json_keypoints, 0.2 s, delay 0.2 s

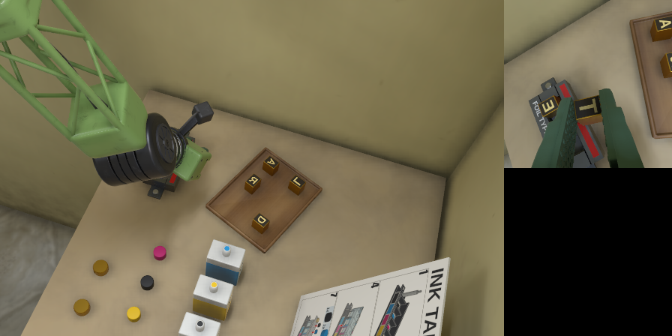R 844 188 74, 34 55 -77, 82 -57 -4, 23. Camera 845 -410 948, 9 54 -84, 100 -2 9
{"arm": {"points": [803.4, 122.3, 165.7, 825.8, 200.1, 74.5, 861.4, 175.6, 72.6]}}

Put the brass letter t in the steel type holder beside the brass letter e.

{"arm": {"points": [773.9, 119.7, 136.8, 788.9, 213.3, 61.3, 820.6, 202.5, 61.6]}}
